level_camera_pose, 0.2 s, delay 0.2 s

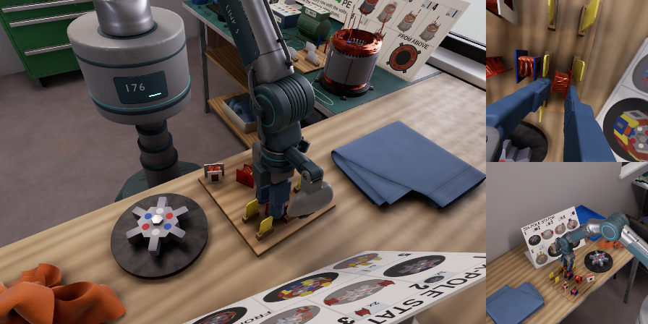R 83 498 354, 6 99 -10, 46 -12 -88, 29. Camera 1358, 2 71 70, 100 -3 0
R521625338506599490546488412029

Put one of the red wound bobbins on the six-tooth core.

R520625338506599490546488412019
